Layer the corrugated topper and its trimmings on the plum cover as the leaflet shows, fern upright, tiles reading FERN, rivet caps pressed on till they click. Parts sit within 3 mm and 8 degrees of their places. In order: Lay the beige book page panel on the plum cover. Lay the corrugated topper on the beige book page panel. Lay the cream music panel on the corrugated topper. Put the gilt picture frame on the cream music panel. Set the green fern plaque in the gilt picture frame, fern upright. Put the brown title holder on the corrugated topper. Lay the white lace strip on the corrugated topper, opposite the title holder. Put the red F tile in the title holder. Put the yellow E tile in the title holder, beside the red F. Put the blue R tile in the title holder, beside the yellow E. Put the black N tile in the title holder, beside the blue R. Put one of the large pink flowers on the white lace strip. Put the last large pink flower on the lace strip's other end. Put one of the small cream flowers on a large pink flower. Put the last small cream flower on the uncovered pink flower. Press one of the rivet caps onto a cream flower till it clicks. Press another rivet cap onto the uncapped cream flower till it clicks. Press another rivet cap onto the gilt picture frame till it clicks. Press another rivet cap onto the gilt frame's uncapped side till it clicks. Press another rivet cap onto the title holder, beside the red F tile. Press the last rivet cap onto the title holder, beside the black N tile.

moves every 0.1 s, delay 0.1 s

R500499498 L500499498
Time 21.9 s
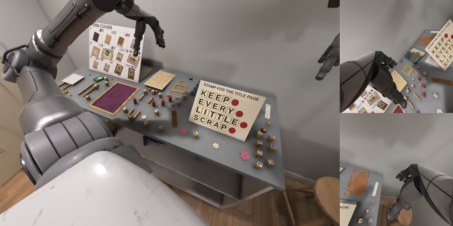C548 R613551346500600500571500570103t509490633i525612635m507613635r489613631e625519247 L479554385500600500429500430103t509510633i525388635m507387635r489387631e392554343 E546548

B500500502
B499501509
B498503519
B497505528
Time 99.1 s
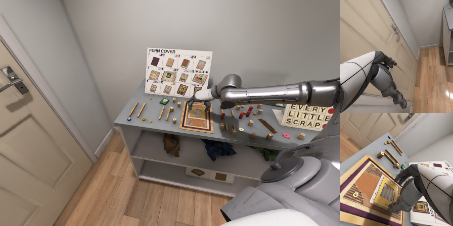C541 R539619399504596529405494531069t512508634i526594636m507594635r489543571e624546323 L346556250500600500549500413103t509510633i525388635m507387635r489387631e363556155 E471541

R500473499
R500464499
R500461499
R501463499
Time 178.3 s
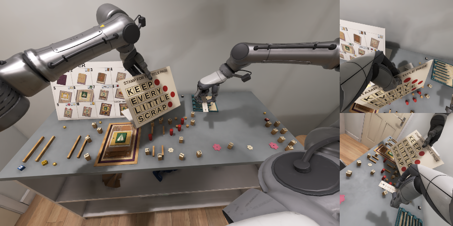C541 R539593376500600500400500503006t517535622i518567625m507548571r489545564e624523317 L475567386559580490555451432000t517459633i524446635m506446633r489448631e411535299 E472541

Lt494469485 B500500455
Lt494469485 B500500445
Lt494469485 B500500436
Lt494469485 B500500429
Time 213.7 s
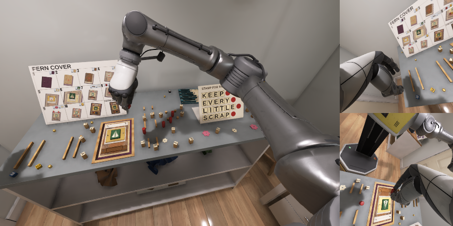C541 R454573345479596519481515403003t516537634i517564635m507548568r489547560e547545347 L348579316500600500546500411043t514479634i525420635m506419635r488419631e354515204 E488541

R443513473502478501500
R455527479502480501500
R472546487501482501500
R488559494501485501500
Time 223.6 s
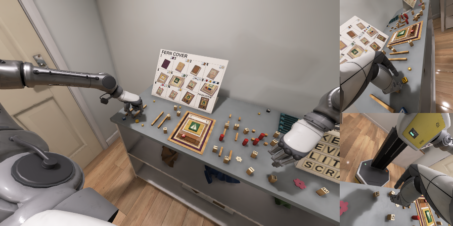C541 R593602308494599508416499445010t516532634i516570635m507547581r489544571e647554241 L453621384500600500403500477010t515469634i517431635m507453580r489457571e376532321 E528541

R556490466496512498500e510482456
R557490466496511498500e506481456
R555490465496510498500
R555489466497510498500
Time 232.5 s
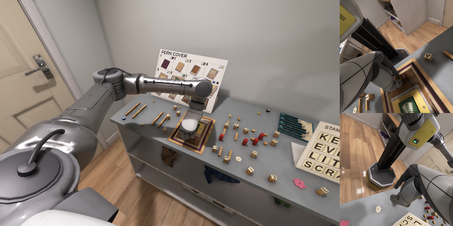C541 R645593277500600500404500471010t516532634i516570635m507547581r489544571e651539205 L518623353507599513544485588003t516463634i517435636m507451568r489454560e444561360 E528541

L498501499
L498501498
L497501498
L498500498498500501500
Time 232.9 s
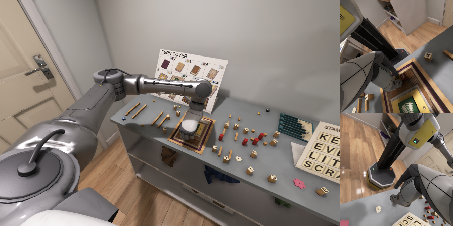C541 R645593277500600500404500471010t516532634i516570635m507547581r489544571e651540205 L518624353507599514544485588003t516463634i517436636m507451568r489454560e443561360 E528541

L498499500496500502500
L499500501493500503500
L500500503491500505500
L500501503491500505500e517498501
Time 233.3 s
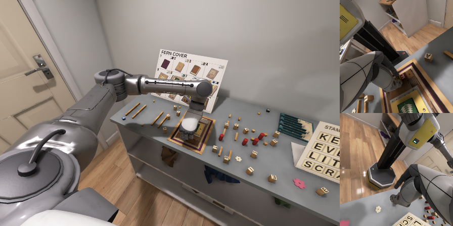C541 R645593277500600500404500471010t516532634i516570635m507547581r489544571e651540205 L517624352505600508545491589003t516463634i517436636m507451568r489454560e445562360 E528541

L499501503493500504500
L499500502496500502500e510493501
L499499501498500501500
L498499500
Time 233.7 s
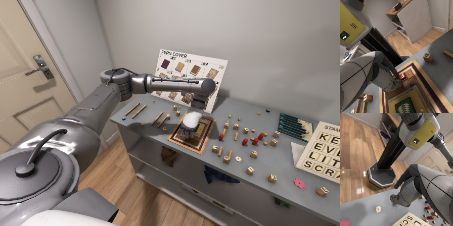C541 R645593277500600500404500471010t516532634i516570635m507547581r489544571e651540204 L517625353499600497545503589003t516463634i517436636m507451568r489454560e449560361 E528541

hold
hold
hold
Lt501495499i501506498
Lt500501500i500501500
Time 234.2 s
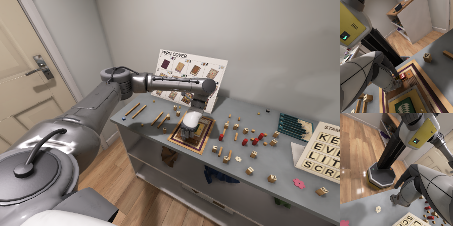C541 R645594277500600500404500471010t516532634i516570635m507547581r489544571e651540205 L517625353499600497545504589003t516463634i517436636m507451568r489454560e450560361 E528541

Li500499500
hold
Lt500500499i500499500
Lt500501500i500499500
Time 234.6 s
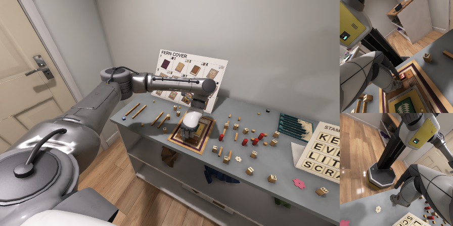C541 R645594277500600500404500471010t516532634i516570635m507547581r489544571e651540204 L517625353499600497545504589005t516465634i517434636m507451568r489454560e450560361 E528541

Lt499504500i499496500
hold
Lt500502500m500501503r500501503
Lm500501505r500502506
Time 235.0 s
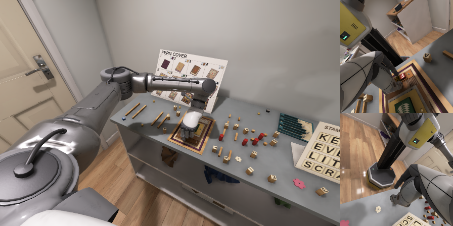C541 R645594277500600500404500471010t516532634i516570635m507547581r489544571e651540204 L517625353499600497545504589011t515468634i516430636m507452568r489454560e450560361 E528541

L499498499m500501508r500503507
L499496499m500500507r500501506
L499492500r500500505
L499489500m499500502r500500503
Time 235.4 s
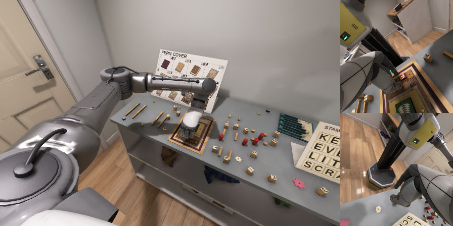C541 R645594277500600500404500471010t516532634i516570635m507547581r489544571e651540204 L517624353499600497545504589010t516468634i516429636m507453576r489456569e450559361 E528541

L499484500m499500502e501489501
L499477499m500500502e502482501
Re501502505 L499470499m500500502e502472502
L498466500m500500502e503470502
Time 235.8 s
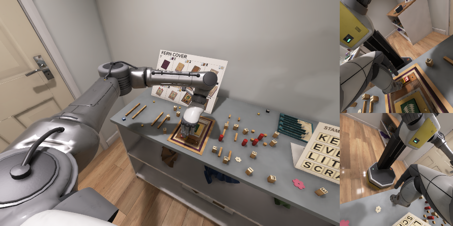C541 R645595277500600500404500471010t516532634i516570635m507547581r489544571e651541204 L517617353499600497545503589010t516468634i516429636m507453579r489457571e449556361 E528541

L498473500e503480501
L499484500
hold
hold
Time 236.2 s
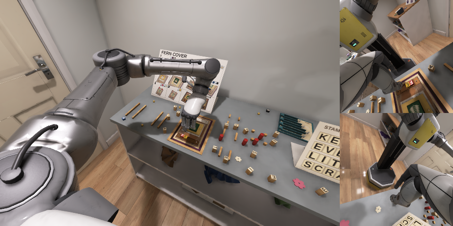C541 R645593277500600500404500471010t516532634i516570635m507547581r489544571e651540205 L517607353499600497545503589010t516468634i516429636m507453580r489457571e449545361 E528541

hold
B500502504
B501506516
B502513533
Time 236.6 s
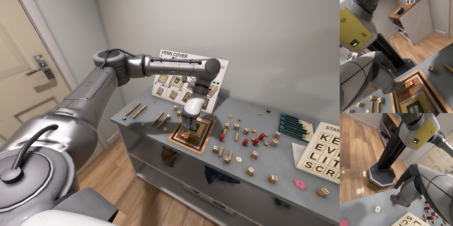C541 R644594277499600500404500471010t516532634i516570635m507547581r489544571e650540204 L517607353498600497545504589010t516468634i516429636m507453580r489457571e450545362 E528541

B503519549
B504524561
B504526568
B503526568
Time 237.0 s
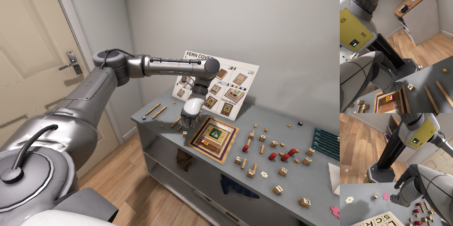C541 R644593278500600500404500471010t516532634i516570635m507547581r489544571e651540200 L517607354498600497545504589010t516468634i516429636m507453580r489457571e453545361 E528541

B503525564
B503521554
B502515541
B501509524
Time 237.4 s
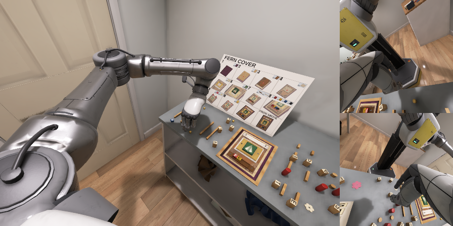C541 R645593277500600500404500471010t516532634i516570635m507547581r489544571e652540201 L517607353499600497545504589010t516468634i516429636m507453580r489457571e453545361 E528541

hold
hold
hold
hold
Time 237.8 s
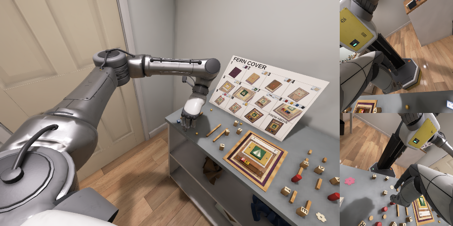C541 R645594277500600500404500471010t516532634i516570635m507547581r489544571e651540205 L517607353499600497545504589010t516468634i516429636m507453580r489457571e449545361 E528541

hold
hold
hold
hold
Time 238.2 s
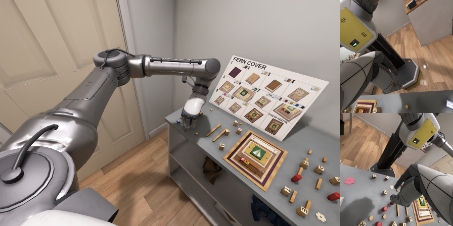C541 R645593277500600500404500471010t516532634i516570635m507547581r489544571e651540204 L517607353499600497545504589010t516468634i516429636m507453580r489457571e449545361 E528541

E498500
E481500
E452500
E421500
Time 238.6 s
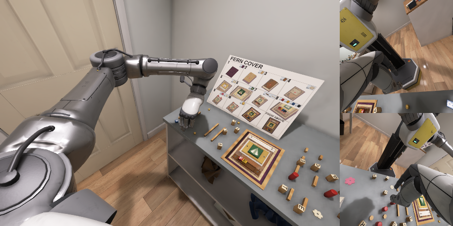C541 R643594282500600500405500468010t516532634i516570635m507547581r489544571e652540210 L513607354499600497542504591010t516468634i516429636m507453580r489457571e445545359 E526541

E403500
E405500
E429500
hold
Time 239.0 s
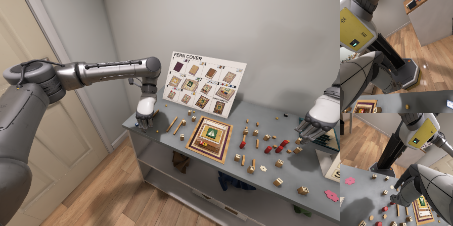C541 R613594331500600500424500435010t516532634i516570635m507547581r489544571e648540267 L466607350500600496505504600010t516468634i516429636m507453580r489457571e401545330 E505541

hold
hold
hold
hold
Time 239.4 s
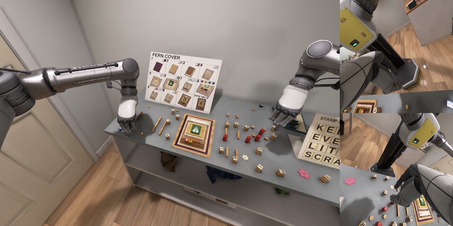C541 R603594342500600500430500428010t516532634i516570635m507547581r489544571e644540281 L455607346500600496496504600010t516468634i516429636m507453580r489457571e392545320 E499541

hold
L498500500t500501500
L492503507500497500500
L485507516500492500500
L479510524501482500500
L476512528502473500500
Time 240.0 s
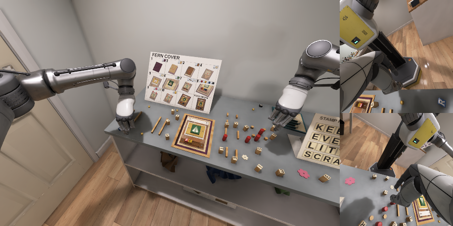C541 R603594342500600500430500428010t516532634i516570635m507547581r489544571e644540281 L451609351501600496488504599011t515469634i516429636m507453580r489457571e391546320 E499541

L476512529502468501500e488505493
L476512528502467501500e488503493
L477513527502470501500
L478515525502474501500
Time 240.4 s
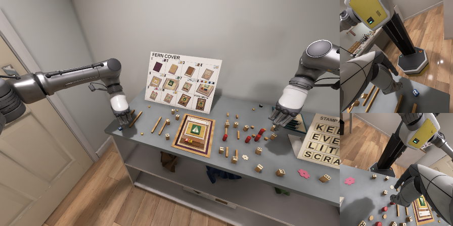C541 R603593342500600500431500428010t516532634i516570635m507547581r489544571e644539281 L442614363500600498446502584011t515469634i516429636m507453580r489457571e386548317 E499541

L485514517502484501500
L492512509502493500500
L497507503
L499503500501499500500
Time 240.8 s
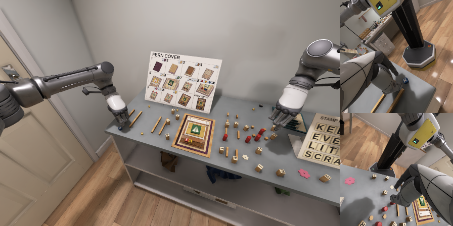C541 R603593342500600500430500428010t516532634i516570635m507547581r489544571e644539281 L436620370500600500430500571011t515469634i516429636m507453580r489457571e384552315 E499541

L499501499
L499500499
hold
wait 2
L496507496
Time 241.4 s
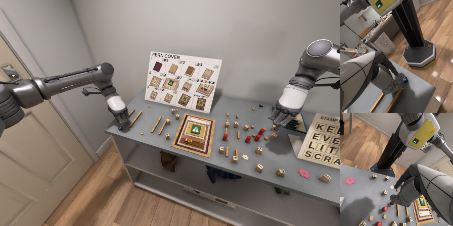C541 R603593342500600500430500428010t516532634i516570635m507547581r489544571e644540281 L436621370500600500430500571011t515469634i516429636m507453580r489457571e384552315 E499541

L493514493500501500500
L494515494
L497510497
L499506498
